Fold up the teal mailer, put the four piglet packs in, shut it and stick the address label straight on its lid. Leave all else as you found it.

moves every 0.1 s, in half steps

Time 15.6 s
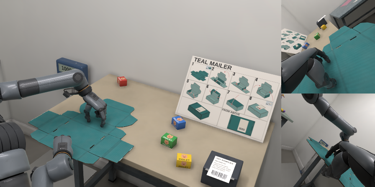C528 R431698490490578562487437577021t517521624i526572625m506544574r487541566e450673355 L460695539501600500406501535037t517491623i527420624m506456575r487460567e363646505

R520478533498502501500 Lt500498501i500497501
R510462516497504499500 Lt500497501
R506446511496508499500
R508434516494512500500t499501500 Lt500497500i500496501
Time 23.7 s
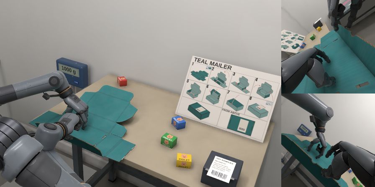C528 R442678497516585551525447581024t517519624i526574625m506544574r487541566e481660379 L440695533501600500406501535031t517486623i527421624m506456573r487460565e340658505

R505506509
hold
hold
R504504505
hold
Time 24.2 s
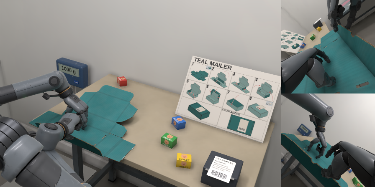C528 R442679497516585551525447581024t517519624i526574625m506544574r487541566e481661380 L440695533501600500406501535031t517486623i527421624m506456573r487460565e340658505

R503504503498498501500
R514498497487480500500
R528492488476460498500
R533488484469448496500
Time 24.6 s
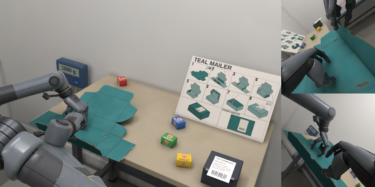C528 R445678495508590543506457590024t517519624i526574625m506544574r487541566e488650377 L440695533501600500406501535031t517486623i527421624m506456573r487460565e340658505

R533488484467446497500
R531486487470450498500
R529486487474454499500
R528488490476460498500
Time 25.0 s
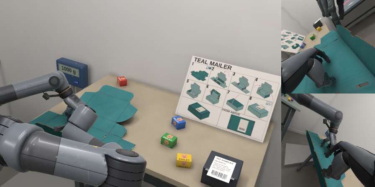C528 R451675490498597524470477593024t517519624i526574625m506544574r487541566e498619376 L440695533501600500406501535031t517486623i526421624m506456573r487460565e340658505

R527490492478464499500e505404519 Le495508493
R525492493478466499500
R520498491487468505500
R515512488503470514500
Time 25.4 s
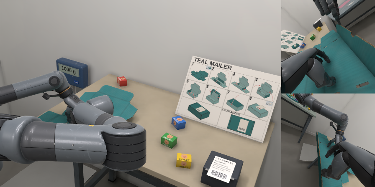C528 R454674486492599513447485584024t517519624i526574625m506544574r487541566e498604380 L440695533501600500406501535031t517486623i527421624m506456573r487460565e340658505

R519522487515474518500e496504478
R519526487521476522500e498528475
R514532486523478523500e498546477
R511532490526478525500e498560482
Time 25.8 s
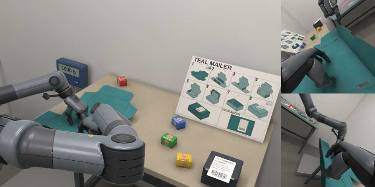C528 R457679483473593526438462569024t517519624i526574625m506544574r487541566e497608375 L440695533501600500406501535031t517486623i527421624m506456573r487460565e340658505

R513534489530476530500e494590483
R513536489536474536500e484624480
R525524504529480528500e480618492
R538504529513488512500e485586516
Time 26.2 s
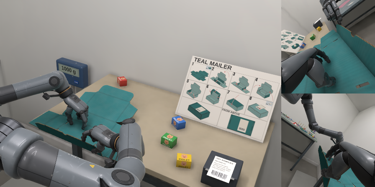C528 R460683482451578540440437549024t517519624i526574625m506544574r487541566e495630372 L441695533501600500406501535031t517486623i526421624m506456573r487460565e340658505

R535492549e491560535
R524492560498496501500e495546546
R512496564497496499500e501530555
R500502564497496497500
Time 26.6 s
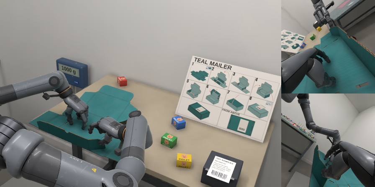C528 R465681494449577538438436546024t517518624i526574625m506544574r487541566e493641381 L441695533501600500406501535031t517486623i526421624m506456573r487460565e340658505

R484508561496496495500
R473512554495494491500
R463514545491494486500
R455516535487496481500
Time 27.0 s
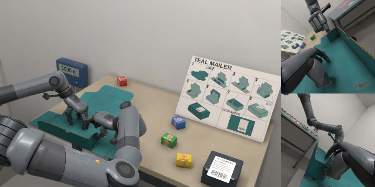C528 R458683504454583531431444547024t517518624i526574625m506544574r487541566e494643393 L441695533501600500406501535031t517486623i526421624m506456573r487460565e340658505

R452518521486498479500
R455516510487498481500
R458516502488498485500e509474514
R461516499490500484500
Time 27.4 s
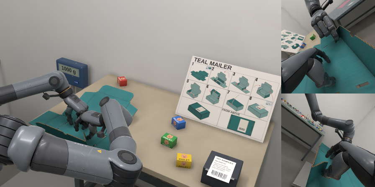C528 R449686505464590523424457550024t516518624i526574625m506544574r487541566e496638398 L440695533501600500406501535031t517486623i526421624m506456573r487460565e340658505

R474512499494500489500
R490506502497500497500
R517494507501500504500
R541480509505500509500
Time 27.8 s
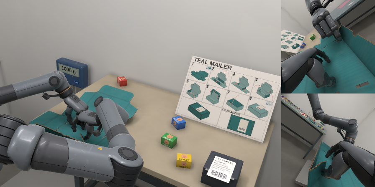C528 R448686505467592522423460550024t516518624i526574625m506544574r487541566e496636398 L440695533501600500406501535031t517486623i527421624m506456573r487460565e340658505

R554470502506500511500
R557468492503500509500
R561474497503502508500
R571486513505506507500
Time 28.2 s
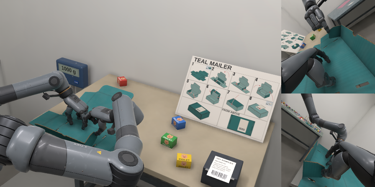C528 R460679504462589526426454549024t516518624i526574625m506544574r487541566e496636395 L440695533501600500406501535031t517486623i527421624m506456573r487460565e340658505

R577498530505512507500
R579508544504516505500e496508525
R582512551504518505500e496508536
R583514553504518505500e493510539
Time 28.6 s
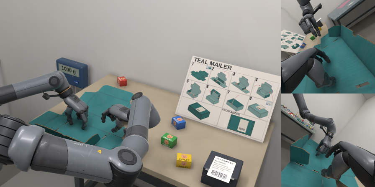C528 R477680512461586533435449556024t516518624i526574625m506544574r487541566e496638399 L440695533501600500406501535031t517486623i527421624m506456573r487460565e340658505

R584514550503518503500
R584512550503518503500
R573520550504516505500
R560534549506512504500
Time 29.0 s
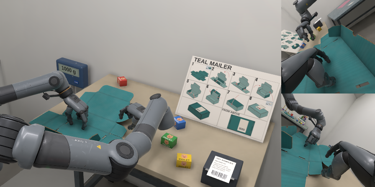C528 R494683523462583541444444561024t516518624i526574625m506544574r487541566e493640411 L440695533501600500406501535031t517486623i527421624m506456573r487460565e340658505

R534548541506508504500
R507556531506504504500
R484544525503502503500
R468520522
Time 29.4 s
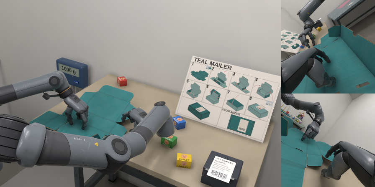C528 R494691528460580545447440560024t516518624i526574625m506544574r487541566e487644421 L440695533501600500406501535031t517486623i526421624m506456573r487460565e340658505

R463502515500500500500e505502485
R469488507499498498500e512496481
R470474500495494498500
R469466496492492496500t501501500
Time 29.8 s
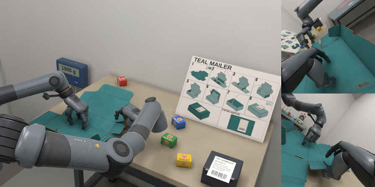C528 R487688529461581543445442560025t516518624i526574625m506544574r487541566e489644417 L441695533501600500406501535031t517486623i526421624m506456573r487460565e340658505

R463466496491492493500
R453472500490494491500
R446484509488500491500t502501500
R442498521488504491500e510476498
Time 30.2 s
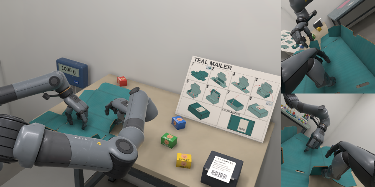C528 R475681528466587535439451563025t517518624i526574625m506544574r487541566e492640413 L441695533501600500406501535031t517486623i526421624m506456573r487460565e340658505

R448512527490508491500e506480504
R458520530493510492500t501502500
R467528531494512496500
R475534532494512496500
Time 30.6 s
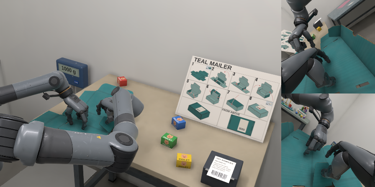C528 R466685534473591532442458570024t517519624i526574625m506544574r487541566e493637415 L440695533501600500406501535031t517486623i527421624m506456573r487460565e340658505

R485528523497510497500
hold
R504506505
hold
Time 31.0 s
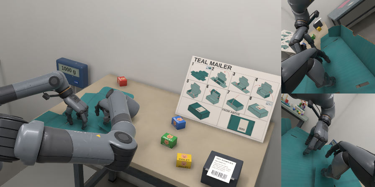C528 R464687535475591532444459572023t518519624i526574625m506544574r487541566e492637417 L440695533501600500406501535031t517486623i527421624m506456573r487460565e340658505

hold
Rt499500500
R502506506
R502508506498500501500t499499500
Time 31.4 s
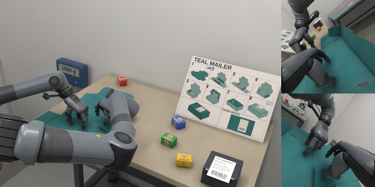C528 R464687536475591532444459572023t517519624i526574625m506544574r487541566e492637417 L440695533501600500406501535031t517486623i527421624m506456573r487460565e340658505

hold
hold
R502504506
R503502503 L496530501
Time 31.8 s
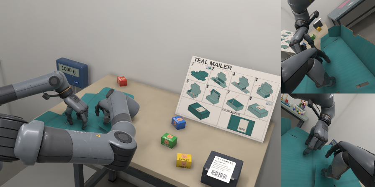C528 R464688536475592532444460572024t517519624i526574625m506544574r487541566e492637417 L440695533501600500406501535031t517486623i527421624m506456573r487460565e340658505

R511486494492510495500 L498506501499498503500
R514472484484520491500t499499500 L494476500497496499500t500496500i500504500m500500501
R497470474481524488500 L474444499495496485500t501483498i499517498m500500499r500500499
R473482461479526488500 L448422497492498473500t502469494i498530493m500500497r500500497
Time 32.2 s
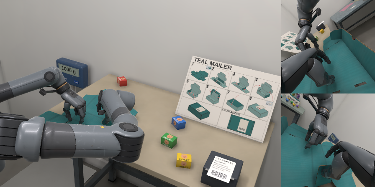C528 R466683531487596523452474584024t516518624i526574625m506544574r487541566e496627414 L437687533507600497406508532017t518477622i526431623m506456573r487460565e336658506

R458496455480526490500 L431426491490500467500t503463488i497535487
R453510457478528491500t501500500 L426436482487500464500t499511502i501489503m500500503r500500503
R455520457476528492500 L426450471485500465500t498522505
R460528455478528493500e499512496 L425460463485502465500
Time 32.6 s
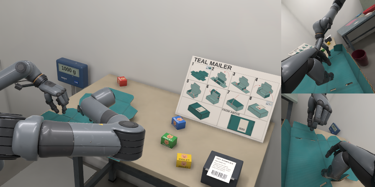C528 R457686521497600508470492595025t517518624i526574625m506544574r487541566e498624410 L422674528533594489411535530017t517476623i526430625m506456574r487460566e317664499

R467534461483524493500 L422468454487502464500
R474542469486518497500 L420478448487500464500
R484544485491510499500 L423504439487500469500
R494546494 L434534435488500472500
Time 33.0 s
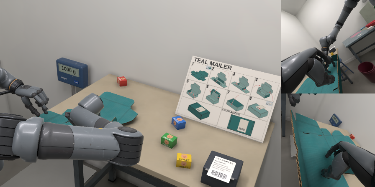C528 R452694515500600499481501598024t517518624i526574625m506544574r487541566e497628410 L405672516555582482423558527024t516481623i526426625m506456575r487460567e300672480

R502540499 L463560456491500482500
R502534499 L491570486493502488500
R503536497t500501500i500502500 L507544525
L517508553499504498500
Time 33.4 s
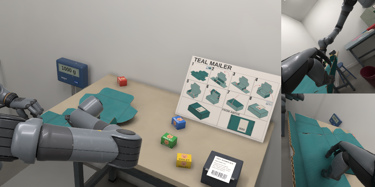C528 R452696515500600501481499598024t517518623i526573625m506544574r487541566e496630411 L403682514561576479428565525024t516481623i526426625m506456575r487460567e298676470

L528492560500504500500
R503536497i500503501 L538492552499504503500
Rt500502501 L548498538499504504500
Rt500503501i500504501 L554502527501504504500
